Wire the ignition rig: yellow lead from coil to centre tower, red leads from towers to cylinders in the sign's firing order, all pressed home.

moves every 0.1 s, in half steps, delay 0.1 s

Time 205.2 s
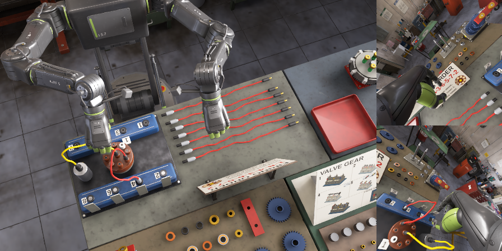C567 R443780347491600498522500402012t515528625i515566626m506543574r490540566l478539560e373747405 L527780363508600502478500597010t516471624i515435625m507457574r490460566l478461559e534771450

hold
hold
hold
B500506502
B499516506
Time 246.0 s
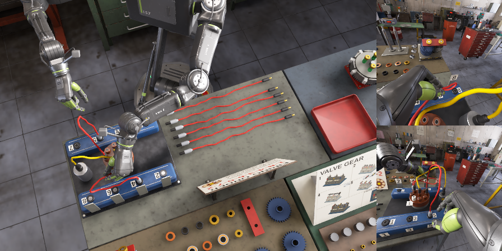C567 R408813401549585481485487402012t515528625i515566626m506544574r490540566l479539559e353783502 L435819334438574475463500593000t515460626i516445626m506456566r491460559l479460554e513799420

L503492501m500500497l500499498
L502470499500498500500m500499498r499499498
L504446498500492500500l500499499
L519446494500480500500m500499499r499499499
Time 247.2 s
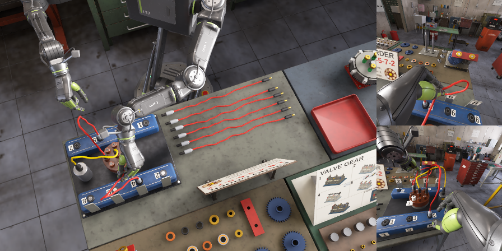C567 R408813401549585481484487402012t515528625i515566626m506544574r490540566l479539559e353783502 L451810330459575447421500561000t514461626i516447626m506455563r490457556l478458551e509793419

L556516508498458501500
L550526511500460500500
L542530512499466498500
L529522507499478498500
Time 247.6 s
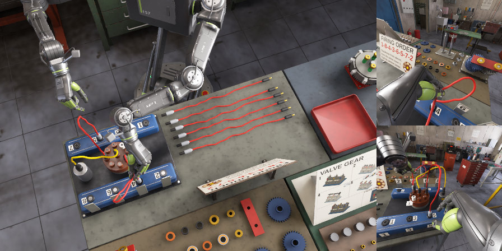C567 R408813401549585481484487402012t515528625i515566626m506544574r490540566l479539559e353783502 L461814332475574438407500537000t514461626i516447626m506455563r490457556l478458551e508794420

hold
L513500499
hold
hold
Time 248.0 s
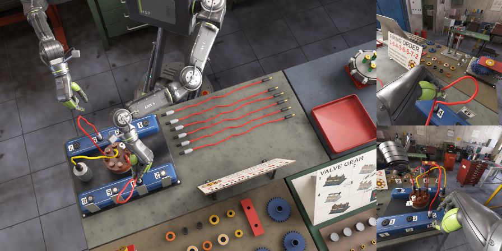C567 R408813401549585481485487402012t515528625i515566626m506544574r490540566l479539559e353783502 L463816333479574436405500531000t514461626i516447626m506455563r490457556l478458551e507795421

R504456500t500498500i500502500
R506414499502500504500 Lt501488496i501508497m500501503r500501502l500501501
R515400495506502513500 Lt501502498i499495499m500502507r500502505l501501502
R526414489510506524500 Lt501511498i499487499m500501507r500504507l501502507
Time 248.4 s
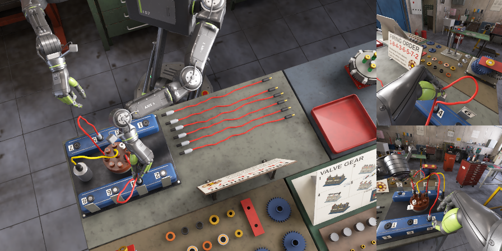C567 R408802401547586482484488402014t515526625i515567626m506544574r490540566l479539559e354780500 L463816333479574436405500531000t514461626i516447626m506456564r490457557l478459552e507796421

R531432482511506530500 Lt501512498i499486499r500502508
R532448479513506534500e547432438 L509494505t501511498i499488500m500500502l500501505
R531458482514508533500 L513464529t500508499i499495501m500500502l500501502
R529460485513508534500 L521430554m500500502l500500501e546492486
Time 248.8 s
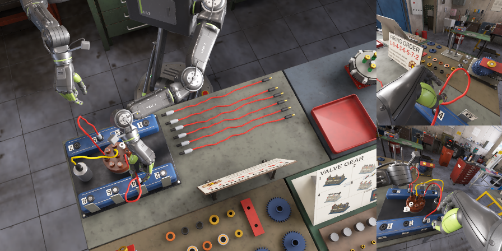C567 R414789396526596489482493402015t515526625i515568626m506544574r490540566l479539559e361767489 L464815333480574436405500530014t516473624i515433625m506456570r490460565l479460558e508796420

R529464485512508532500 L529412562i500501500m500500502r500500501l500500501e550480485
R531464482512508532500 L534410559501504497500m500500502
R531466480514506531500 L538426547505514491500t499500500m500500502
R530470483514506531500 L540442537509524485500t499497500m500500502
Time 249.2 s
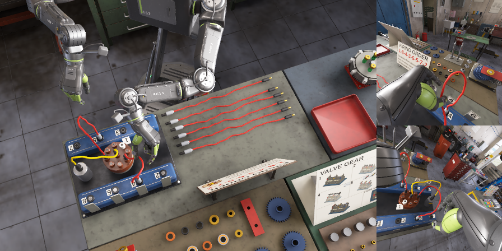C567 R418782393503600497478498403015t515526625i515568626m506544574r490540566l479539559e374755478 L470798346479575437406502533018t515478624i515433625m506457573r490460566l478461559e518793417

R519482489507504521500 L536460528511530484500t500496501
L532470523511532484500
R497496503 L528474520510532483500
L524476520509532481500
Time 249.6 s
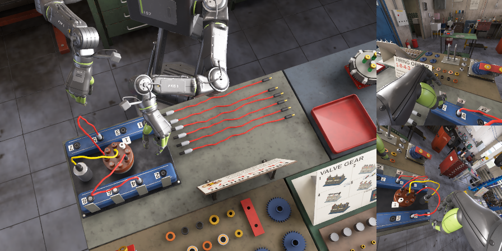C567 R421780390491600502476500403015t515526625i515568626m506544574r490540566l479539559e384749472 L478791351476582448416509553015t515474624i515433625m506457574r490460566l478461559e530790416

L525480517510532483500t500499500
L526482515510532483500e547484503
L528484514510530483500
L525484513510530483500
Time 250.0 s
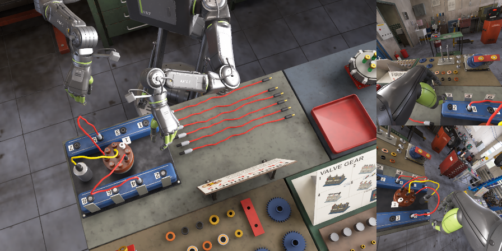C567 R421779391491600502476500403015t515526625i515568626m506544574r490540566l479539559e384749472 L483788355477589460433515572014t515473625i515433625m506457574r490460566l478461559e540787416

L523486514510532483500
L522486515508532483500
L522486515508530483500
L523486514510530483500
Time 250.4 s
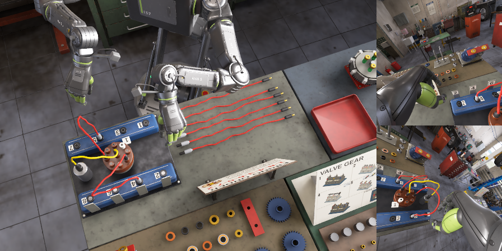C567 R421779391491600502476500403015t515526625i515568626m506544574r490540566l479539559e384749472 L489785358480594471453517587014t515473625i515433625m506457574r490460566l478461559e548785417

L523488514510532483500
L522490515511532484500
L521488513511530484500
L521486513510530483500
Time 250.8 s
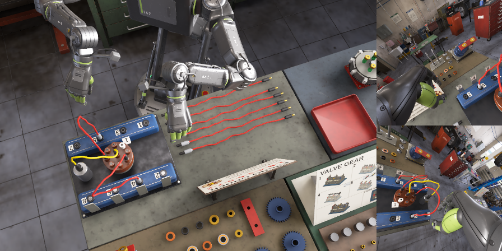C567 R421779391491600502476500403015t515526625i515568626m506544574r490540566l479539559e384749472 L494784361487598483477514596014t515473625i515433625m506457574r490460566l478461559e554783419

L522488515510532483500
L522490515510532483500
L522488515508530483500
L522488515508530483500
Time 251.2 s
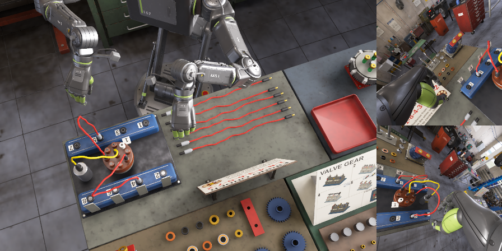C567 R421779391491600502476500403015t515526625i515568626m506544574r490540566l479539559e384749472 L499782364497600492501508600014t515473625i515433625m506457574r490460566l478461559e558780420

L522488515510532483500
L519490514510530483500e511482506
L511492510504518489500e503486501
Le500498500
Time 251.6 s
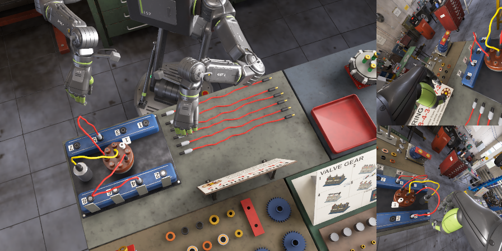C567 R421779390491600502476500403015t515526625i515568626m506544574r490540566l479539559e384749472 L504780366508600498523500597014t515473625i515433625m506457574r490460566l478461559e560777421

L497496503500500500500
hold
hold
hold
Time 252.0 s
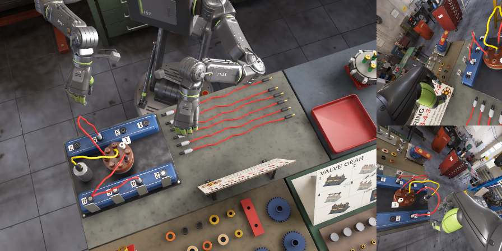C567 R421779390491600502476500403015t515526625i515568626m506544574r490540566l479539559e384749472 L504780366509600498524500597014t515473625i515433625m506457574r490460566l478461559e560777421

R498498505
R494498507 L497498503
hold
hold
hold
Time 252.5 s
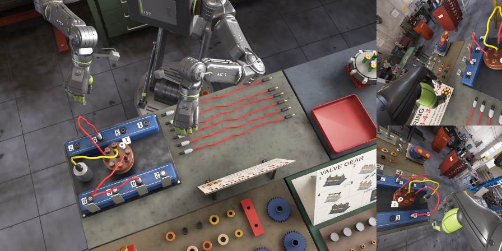C567 R421779391491600502476500403015t515526625i515568626m506544574r490540566l479539559e383749472 L504780366509600498524500597014t515473625i515433625m506457574r490460566l478461559e560777421

hold
B499500505
B499502517
L500496504 B498503531
B497505544
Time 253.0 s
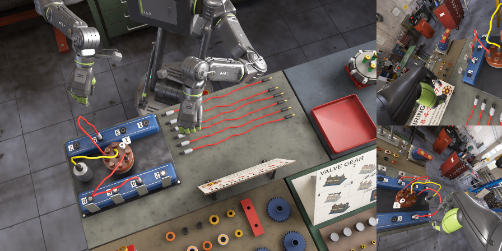C567 R425779389491600502479500402015t515526625i515568626m506544574r490540566l479539559e385749471 L509780367509600499521500598014t515473625i515433625m506457574r490460566l478461559e563777423

B495506555
B495507563
B495507569
B494508574
